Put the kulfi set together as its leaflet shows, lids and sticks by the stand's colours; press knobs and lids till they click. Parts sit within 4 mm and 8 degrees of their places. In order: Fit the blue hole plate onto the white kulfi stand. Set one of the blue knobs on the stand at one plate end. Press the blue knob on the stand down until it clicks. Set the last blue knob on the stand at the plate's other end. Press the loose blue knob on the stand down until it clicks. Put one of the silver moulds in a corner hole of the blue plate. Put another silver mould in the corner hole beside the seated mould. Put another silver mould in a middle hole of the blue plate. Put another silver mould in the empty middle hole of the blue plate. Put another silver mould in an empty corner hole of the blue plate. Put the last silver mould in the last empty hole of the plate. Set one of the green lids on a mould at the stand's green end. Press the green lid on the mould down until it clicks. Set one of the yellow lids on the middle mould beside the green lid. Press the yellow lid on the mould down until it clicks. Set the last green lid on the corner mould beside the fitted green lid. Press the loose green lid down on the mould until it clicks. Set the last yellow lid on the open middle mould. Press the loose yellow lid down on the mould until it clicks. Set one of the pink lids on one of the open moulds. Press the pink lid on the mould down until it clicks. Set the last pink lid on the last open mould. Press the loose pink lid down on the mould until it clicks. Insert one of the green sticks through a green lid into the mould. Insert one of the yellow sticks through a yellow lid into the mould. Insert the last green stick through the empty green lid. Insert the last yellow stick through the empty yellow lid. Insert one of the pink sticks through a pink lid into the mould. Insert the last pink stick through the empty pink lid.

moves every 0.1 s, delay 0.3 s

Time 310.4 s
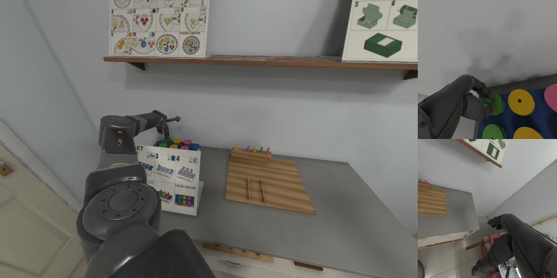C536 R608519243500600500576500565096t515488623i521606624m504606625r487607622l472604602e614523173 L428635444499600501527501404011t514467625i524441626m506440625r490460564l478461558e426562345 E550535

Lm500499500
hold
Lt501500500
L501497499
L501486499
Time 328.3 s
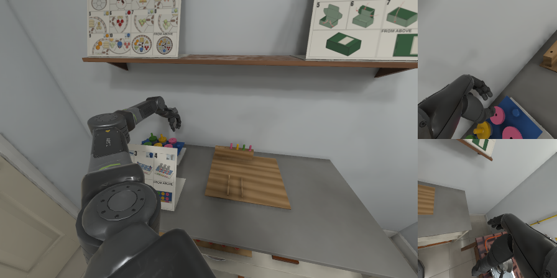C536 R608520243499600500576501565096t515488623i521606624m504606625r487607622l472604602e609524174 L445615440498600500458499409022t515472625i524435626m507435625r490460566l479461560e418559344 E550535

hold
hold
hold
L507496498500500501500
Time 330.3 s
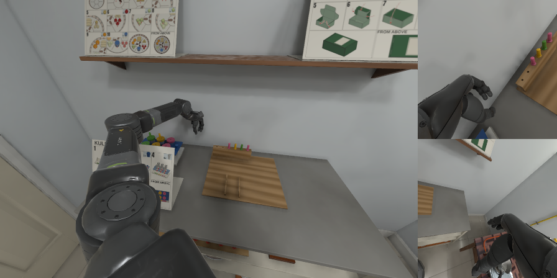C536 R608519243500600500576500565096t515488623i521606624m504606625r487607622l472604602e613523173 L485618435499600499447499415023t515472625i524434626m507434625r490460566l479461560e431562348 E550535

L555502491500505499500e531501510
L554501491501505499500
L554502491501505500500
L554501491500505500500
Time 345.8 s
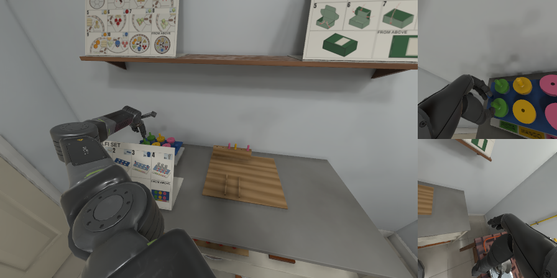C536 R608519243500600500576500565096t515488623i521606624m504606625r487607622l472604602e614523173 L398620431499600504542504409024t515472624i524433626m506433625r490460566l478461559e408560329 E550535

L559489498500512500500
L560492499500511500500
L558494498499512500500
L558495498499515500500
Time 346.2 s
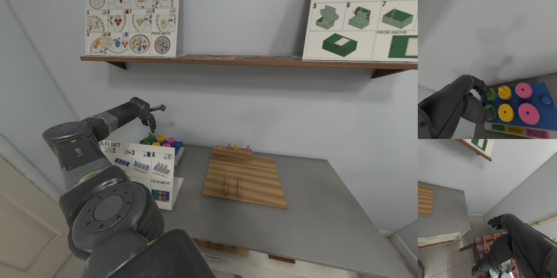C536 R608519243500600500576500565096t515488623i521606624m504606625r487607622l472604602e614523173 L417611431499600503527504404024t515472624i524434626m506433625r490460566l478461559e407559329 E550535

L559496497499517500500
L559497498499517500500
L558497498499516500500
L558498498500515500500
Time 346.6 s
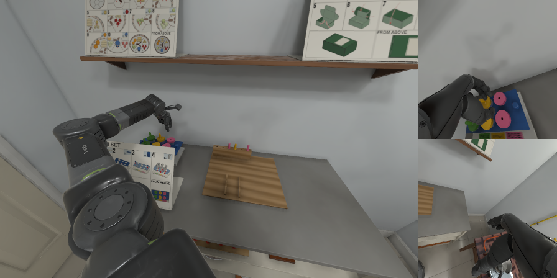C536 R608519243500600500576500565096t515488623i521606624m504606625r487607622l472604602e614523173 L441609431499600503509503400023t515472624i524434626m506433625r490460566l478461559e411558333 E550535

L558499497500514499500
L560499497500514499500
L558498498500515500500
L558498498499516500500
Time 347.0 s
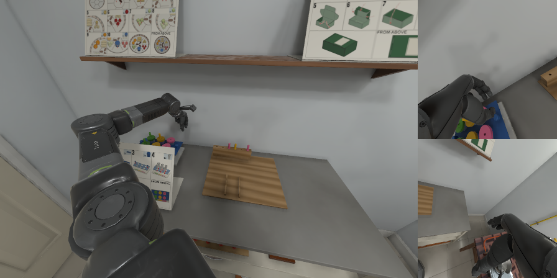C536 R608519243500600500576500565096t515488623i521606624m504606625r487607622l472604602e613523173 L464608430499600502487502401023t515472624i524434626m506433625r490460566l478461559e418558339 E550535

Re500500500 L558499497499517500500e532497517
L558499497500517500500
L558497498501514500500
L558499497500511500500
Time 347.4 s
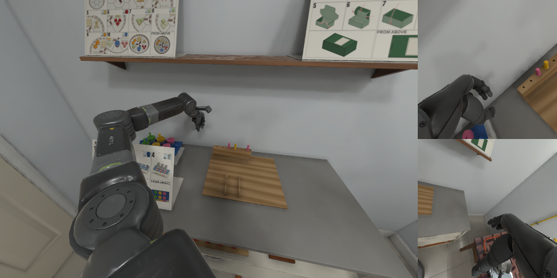C536 R608519243500600500576500565096t515488623i521606624m504606625r487607622l472604602e613523173 L488608430500600501466501406023t515472624i524434626m506433625r490460566l478461559e428558346 E550535

L559499497500511500500
L558500497500511500500
L556506497500513500500
L551514497500515500500e545506505
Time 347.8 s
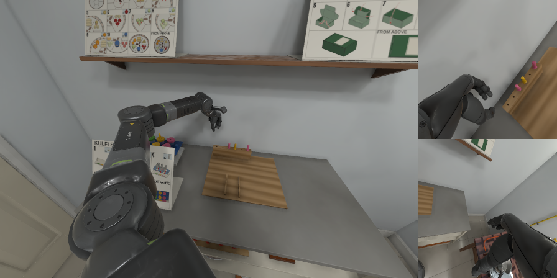C536 R607519243500600500576500565096t515488623i521606624m504606625r487607622l472604602e613523173 L512608429500600501448501415023t515472624i524434626m506433625r490460566l478461559e443557353 E550535

L540525497500511500500e538510502
L525531498e525513499
L511531498e514514499
L504523499e508512499
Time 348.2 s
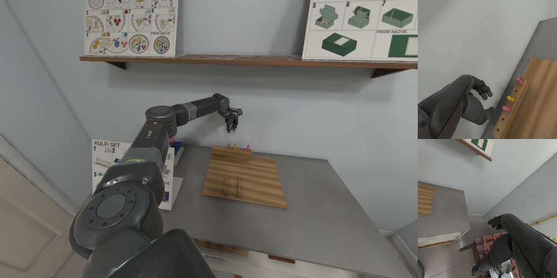C536 R607519243500600500576500565096t515488623i521606624m504606625r487607622l472604602e613523173 L534612429500600500432500426023t515472624i524434626m506433625r490460566l478461559e462559357 E550535

L500516499e505508500
L500509499
L499505499
L500504499
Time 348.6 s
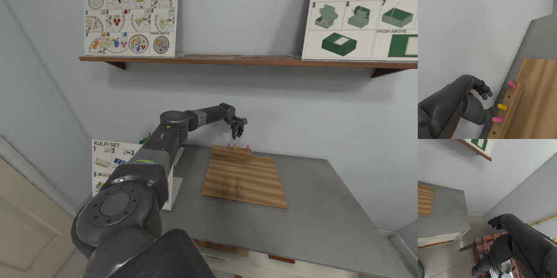C536 R607519243499600500576500565096t515488623i521606624m504606625r487607622l472604602e613523173 L541623429499600500430499429023t515472624i524434626m506433625r490460566l478461559e469564357 E550535

hold
L500500499
hold
hold
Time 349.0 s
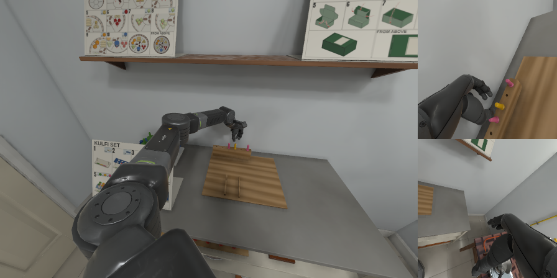C536 R607519243500600500576500565096t515488623i521606624m504606625r487607622l472604602e613523173 L541627429500600500430500429023t515472624i524434626m506433625r490460566l478461559e470566357 E550535

hold
hold
hold
L498498498
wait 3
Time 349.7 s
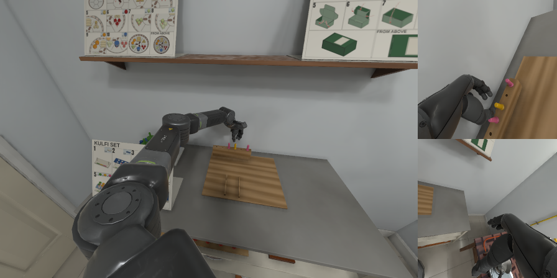C536 R607519243500600500576500565096t515488623i521606624m504606625r487607622l472604602e613523173 L541627429500600500430500429023t515472624i524434626m506433625r490460566l478461559e470566357 E550535

hold
L500508498
L500518498
L499525498
L499524499
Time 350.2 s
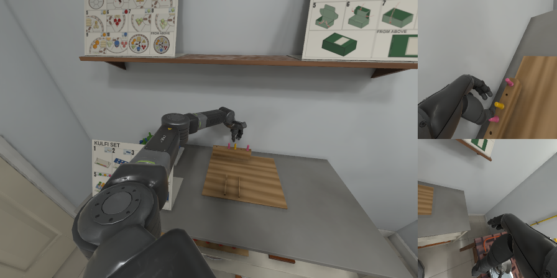C536 R607519243500600500576500565096t515488623i521606624m504606625r487607622l472604602e613523173 L541627429500600500430500429023t515472624i524434626m506433625r490460566l478461559e470566357 E550535

L499522499
L500516499
L500508499
hold
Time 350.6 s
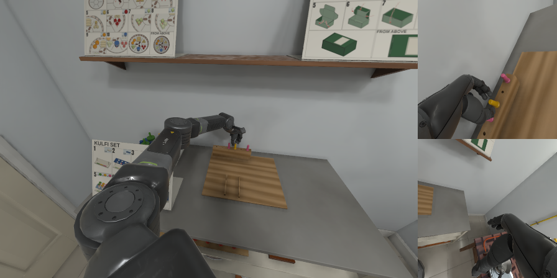C536 R607519243500600500576500565096t515488623i521606624m504606625r487607622l472604602e613523173 L541636428500600500430500429023t515472624i524434626m506433625r490460566l478461559e471570356 E550535

hold
Lt500498500i500504500m500503500
Lt500496500i500506500m500505500
Lt500496500i500506500m500505500
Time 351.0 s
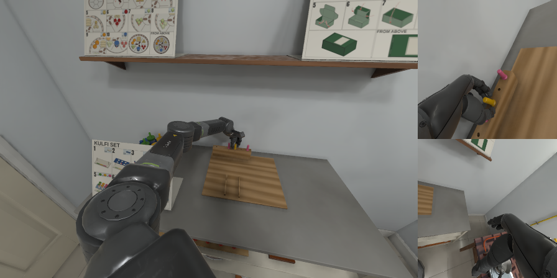C536 R607519243499600500576500565096t515488623i521606624m504606625r487607622l472604602e613523173 L541641428500600500430500429023t515472624i524434626m506433625r490460566l478461559e473573356 E550535

Lt500496500i500506500m500505500
Lt500496500i500506500m500505500
Lt500496500i500506500m500505500
Lt500496500i500507499m500505500
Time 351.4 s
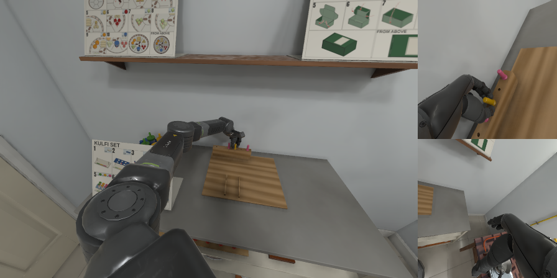C536 R607519243500600500576500565096t515488623i521606624m504606625r487607622l472604602e613523173 L541641428500600500430500429014t515469624i524440626m506438625r490460566l478461559e473573356 E550535

Lt500501500i499502499m500505500
Lm500506500
Lt501496499i499503499m500501499l501500500
Li500504499m500499499r500499499l501500499
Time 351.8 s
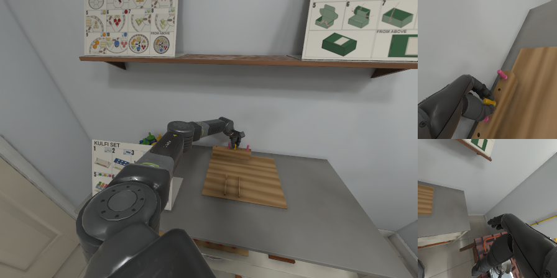C536 R607519243499600500576500565096t515488623i521606624m504606625r487607622l472604602e613523173 L541641428500600500430500429006t515466625i525446626m506444626r490460566l478461559e473573356 E550535

Lt500496499r500499498
Lm500500499l500500498
Lm500501499
hold
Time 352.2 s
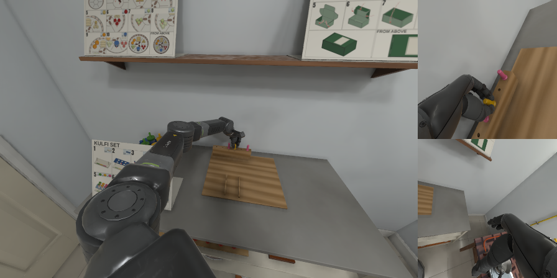C536 R607519243499600500576500565096t515488623i521606624m504606625r487607622l472604602e613523173 L541641428500600500430500429006t515466624i525446626m506444626r490460565l479460559e473573356 E550535

hold
L500485499
L500470499
L499453499e488476503
L498446498e490473504
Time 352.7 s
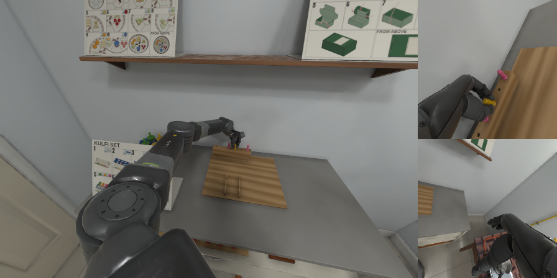C536 R607519243500600500576500565096t515488623i521606624m504606625r487607622l472604602e613523173 L541641428500600500430500429006t514466624i525446626m506444625r490459564l479460557e473573356 E550535

L496440498e488473502
L492442498e487477501
L480446500500499500500e479480501
L469452500500498500500e472483498
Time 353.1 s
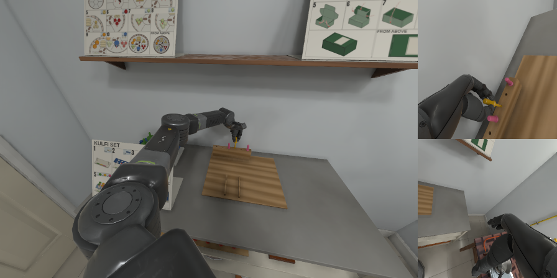C536 R607519243500600500576500565096t515488623i521606624m504606625r487607622l472604602e613523173 L541626428500600500430500429006t514466624i525446626m506444625r490459564l479460557e469565357 E550535

L455463500500495500500e461487495
L447475500499493500500
L441485500499492500500
L442491500500493500500
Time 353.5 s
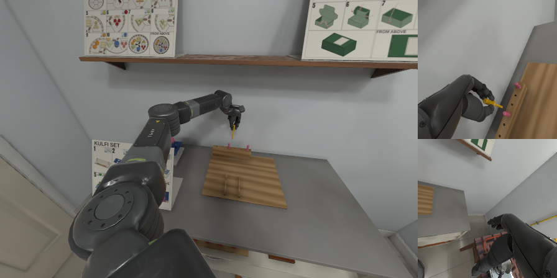C536 R607520243499600500576500565096t515488623i521606624m504606625r487607622l472604602e613523173 L533604429500600501431500428006t514466624i525446626m506444625r490459564l479460557e460556357 E550535

L441495500500493500500
L442495500500493500500
L441495500499493500500t502497500
L441494500500493500500
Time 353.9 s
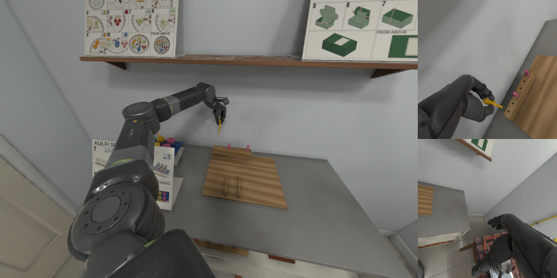C536 R607520243500600500576500565096t515488623i521606624m504606625r487607622l472604602e613523173 L508597429500600501440501420006t514466624i525446626m506444625r490459564l479460557e439555351 E550535

L442494500500494500500
L441495500500493500500
L441495500499493500500
L442494501500493500500
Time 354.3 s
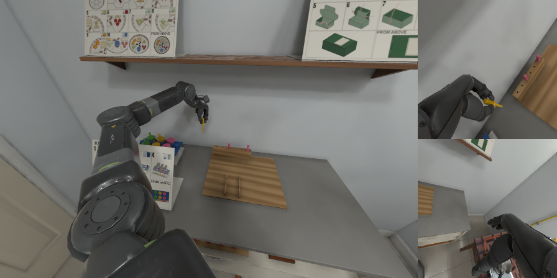C536 R607520243499600500576500565096t515488623i521606624m504606625r487607622l472604602e613523173 L487596429501600500447501415006t515466625i525446626m506444625r490459564l479460557e428556346 E550535

L442494501500493501500
L441495500500493501500e482505486
L441495500500493501500e486505488
L441495501500493500500e489505490
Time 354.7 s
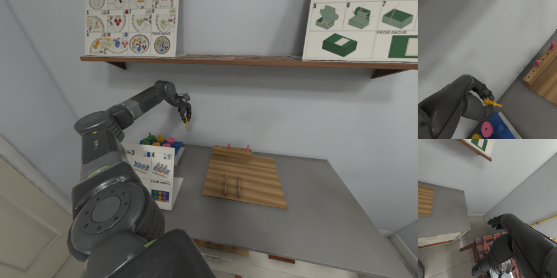C536 R608520243500600500576500565096t515488623i521606624m504606625r487607622l472604602e613523173 L464594430501600500455501411006t515466625i525446626m506444625r490459564l479460557e418557339 E550535

L442494501500493500500e492503492
L443495501500493500500
L447496500500493501500
L454499500500494501500
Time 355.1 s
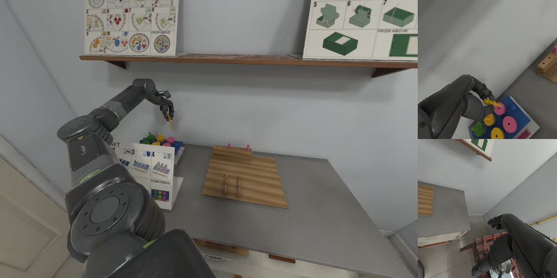C536 R608519243500600500576500565096t515488623i521606624m504606625r487607622l472604602e613523173 L439591430500600500464500407006t515466625i525446626m506444625r490459564l479460557e412558334 E550535

L468505500500496501500
L480509500
L491510500
L497508500
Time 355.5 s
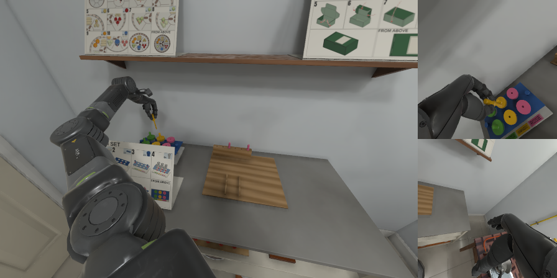C536 R608518243500600500576500565096t515488623i521606624m504606625r487607622l472604602e614523174 L417590430500600500473500404006t515466625i525446626m506444625r490459564l479460557e410558332 E550535

L501505500
L502503499
L502502499
hold
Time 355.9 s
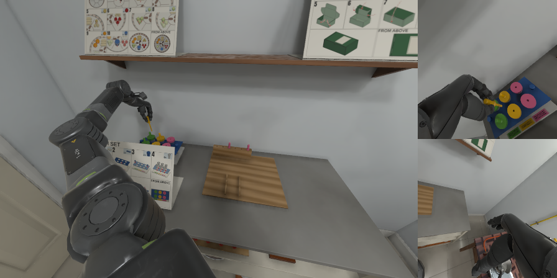C536 R608518243500600500576500565096t515488623i521606624m504606625r487607622l472604602e614523173 L411594430500600500475500403006t515466625i525446626m506444625r490459564l479460557e409558331 E550535

hold
hold
hold
hold
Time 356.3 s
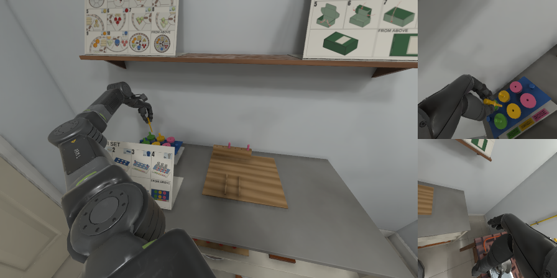C536 R608518243500600500576500565096t515488623i521606624m504606625r487607622l472604602e613523173 L411596430500600500475500403006t515466625i525446626m506444625r490459564l479460557e409559331 E550535

L503499500
Lt500496499m500501500
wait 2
L503510499498500500500
L504523498496500500500
L504531497495500500500
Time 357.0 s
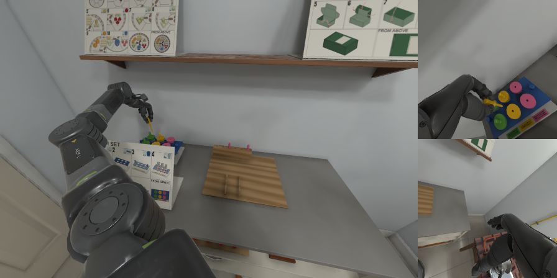C536 R608518243500600500576500565096t515488623i521606624m504606625r487607622l472604602e613523173 L412596430500600500475500403006t514466625i525446626m506444625r490459564l479460557e409559331 E550535

L504531498496500500500
L503528498
L502522499499500500500
L501513499
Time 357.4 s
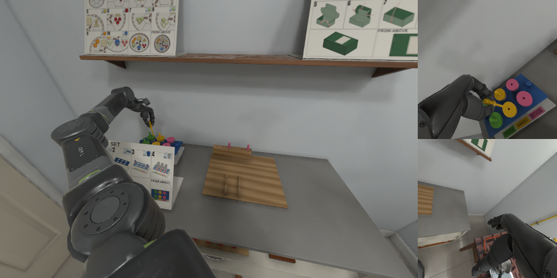C536 R608518243500600500576500565096t515488623i521606624m504606625r487607622l472604602e613523174 L413604430500600496475496403006t514466625i525446626m506444625r490459564l479460557e410559332 E550535

L502506499
L501502499
L501500499
hold
